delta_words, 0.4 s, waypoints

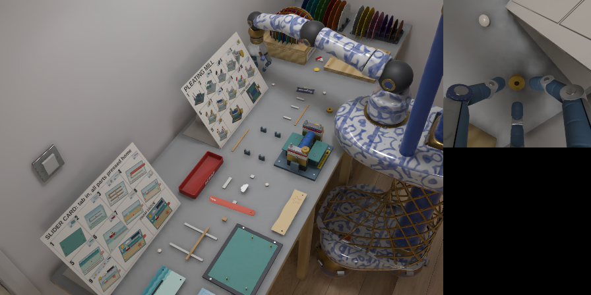R 57 1245 1641, 0 100 0, -96 1 28, 39, tips 0 -28 147, 24 14 146, -24 14 147. Base. Camera 1290, -7 73 68, 100 9 0

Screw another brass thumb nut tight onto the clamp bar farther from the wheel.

R right 1 down 26 tipaway 0 close 1t500500499i500500500m500500500 B500500500
